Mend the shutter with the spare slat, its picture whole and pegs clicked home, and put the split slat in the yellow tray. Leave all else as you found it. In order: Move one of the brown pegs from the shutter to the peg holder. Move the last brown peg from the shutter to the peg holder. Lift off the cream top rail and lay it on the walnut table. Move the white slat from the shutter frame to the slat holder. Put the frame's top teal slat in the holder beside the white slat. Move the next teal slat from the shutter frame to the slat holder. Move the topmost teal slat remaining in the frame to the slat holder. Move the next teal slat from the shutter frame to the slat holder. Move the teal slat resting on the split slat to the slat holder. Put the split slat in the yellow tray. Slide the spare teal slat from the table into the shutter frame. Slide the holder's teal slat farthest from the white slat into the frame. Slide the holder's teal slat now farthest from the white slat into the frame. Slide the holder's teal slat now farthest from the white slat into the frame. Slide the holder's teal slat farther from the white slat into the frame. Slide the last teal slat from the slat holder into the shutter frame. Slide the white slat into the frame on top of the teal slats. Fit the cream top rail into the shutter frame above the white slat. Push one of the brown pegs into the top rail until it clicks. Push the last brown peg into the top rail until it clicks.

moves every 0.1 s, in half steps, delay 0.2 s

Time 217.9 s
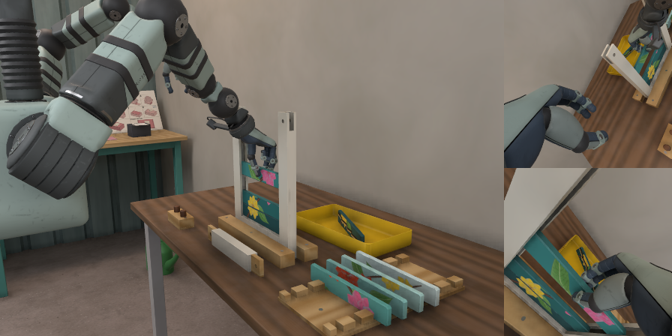C512 R504564515502600497588499548006t513529605i520548605m505548606r491536548e461477447 L449510559500600500401500484030t513482604i520439605m505439605r492466555e362480554

R498520496
hold
R498500499
hold
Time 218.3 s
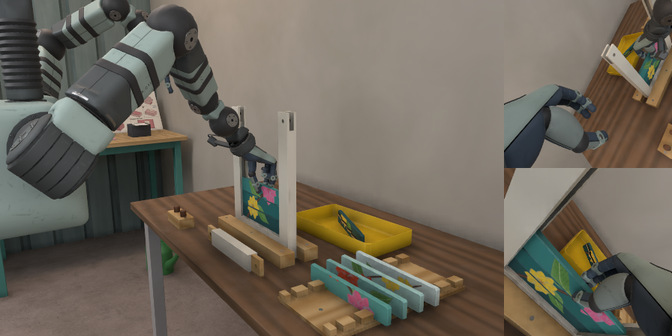C512 R504572515502600498588499548006t513529605i520548605m505548606r491536548e465482450 L449510559500600500401500484030t513482604i520439605m505439605r492466555e362480555

R500500497
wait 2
Rt501504499i500498500m500498500
R500502497t499500500i500499500m500499500
Rt500499500i500501500m500501500
R500500497t500499500
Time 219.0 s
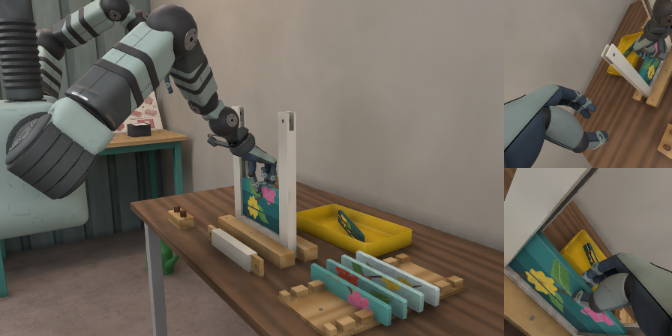C512 R504572516502600498588499548007t513529605i520548606m506549606r491536548e465482450 L449510559500600500401500484030t513482604i520439605m505439605r492466555e362480555

R500496497t500499500i500502500m500502500
R500490497
R500470497t500496500i500505500m500505500
R496452495t500496500i500505500m500505500r500499503
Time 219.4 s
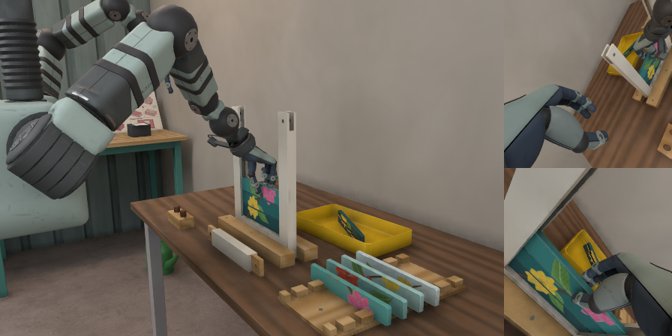C512 R504573515502600497588499548010t512527605i520550606m506550606r491536548e465482450 L449510559500600499401500484030t513482604i520439605m505439605r492466555e362480555

R488442479503498502500m500504499r500498505
R480446456505496504500r500498506
R470468429505498504500
R460494409
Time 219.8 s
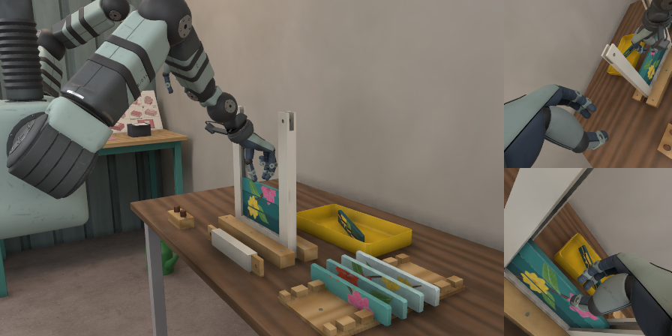C512 R502563513501600499587500549018t512524605i520554606m506555605r492534552e463477446 L449510559500600499401500484030t513482604i520439605m505439605r492466555e362480555

R467510399r500500501
R484516397r500500501
R508522397
R529528400t500500499
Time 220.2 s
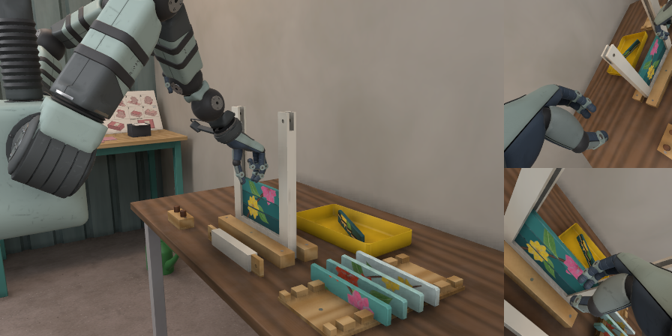C512 R496562494500600500587500549019t512523605i520555606m506555605r492534555e463469431 L449510559500600500401500484030t513482604i520439605m505439605r492466555e362480555

R544532403
R551534406e548526421
R556532410497500500500e546534417
R561528413
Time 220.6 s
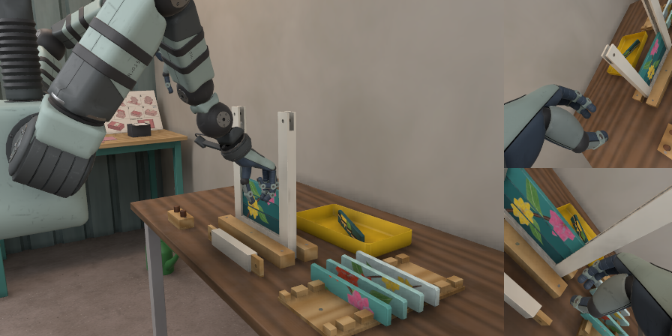C512 R502568473500600500587500549019t512524604i520555606m506555605r492534555e468469415 L449510559500600499401500484030t513482604i520439605m505439605r492466555e362480555

R567522418
R572518422
R577514425
R580512427
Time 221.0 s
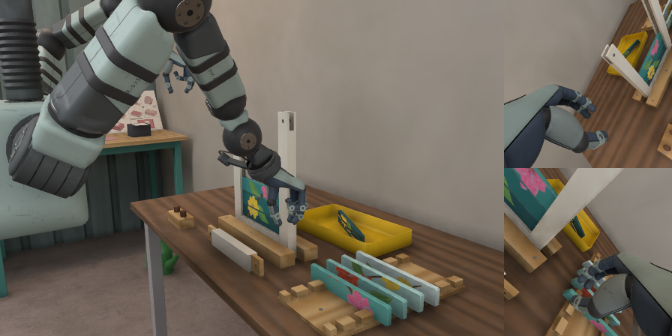C512 R516573455500600500587500549019t512523604i520555606m506555605r492534555e476476396 L449510559500600500401500484030t513482604i520439605m505439605r492466555e362480555

R580516432
R574524436
R555544451
R532562469
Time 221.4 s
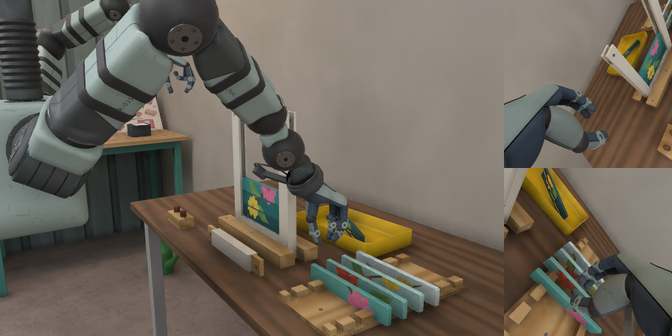C512 R534577441500600500587500549019t512523604i520555606m506555605r492534555e479484383 L449510559500600500401500484030t513482604i520439605m505439605r492466555e362480555

R513566485
R501558496
R496548499
R497538500500500500500
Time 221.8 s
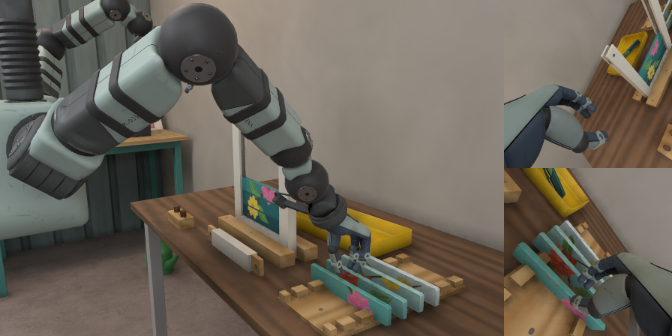C512 R540590435500600500587500549019t512523604i520555606m506555605r492534555e484493381 L449510559500600500401500484030t513482604i520439605m505439605r492466555e362480555

R498524499e512520504
R498508499e506510499
Re503504500
hold
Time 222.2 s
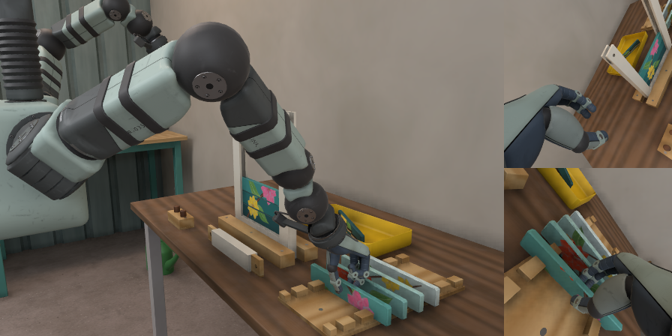C512 R540597435500600500587500549019t512523604i520555606m506555605r492534555e488498383 L449510559500600500401500484030t513482604i520439605m505439605r492466555e362480555

Rt500501500i500497499m500499500
R499502502t500504500i500493499m500495500
R501504506
R501504506t500504500m500495500
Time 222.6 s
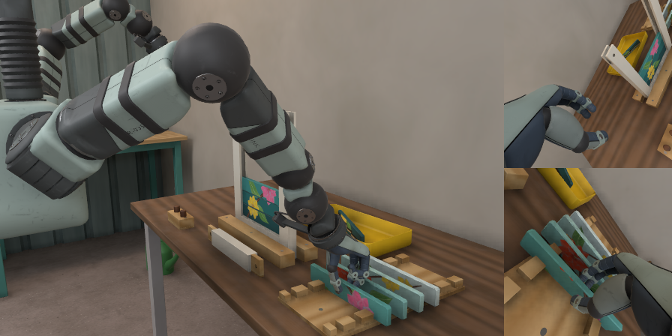C512 R540597435500600500587500549018t512524604i520553605m506555605r492534555e488498382 L449510559500600500401500484030t513482604i520439605m505439605r492466555e362480555

R501504506t500503500i500496500m500495500
R500504503t500503500i500498500m500495500
R499504502t500499500i500501500m500495500
R498502499t501502500i499499500m500499500
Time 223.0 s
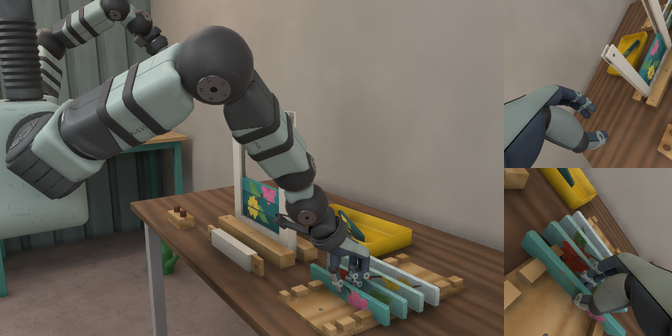C512 R541598436500600500587500549008t512527604i520548605m506548605r492534555e489499384 L449510559500600500401500484030t513482604i520439605m505439605r492466555e362480555

Rt501507498i499497499m499498498r500500499
Rt501509498i499496499r500500497
Ri500496499m499496498
hold
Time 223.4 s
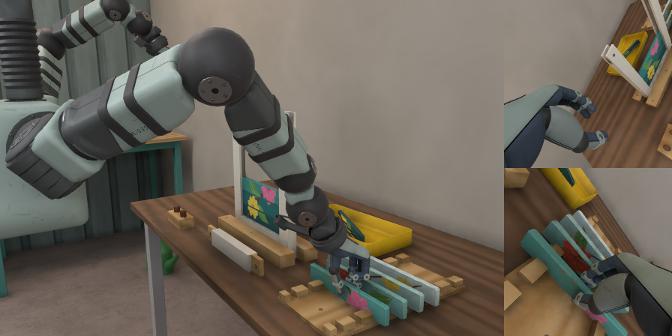C512 R541599436500600500587500549007t513528604i520547605m505547605r492534555e489499384 L449510559500600500401500484030t513482604i520439605m505439605r492466555e362480555

Rr500500498
Rr500500498
Rr500500498
hold
Rr500501498
R497500500
hold
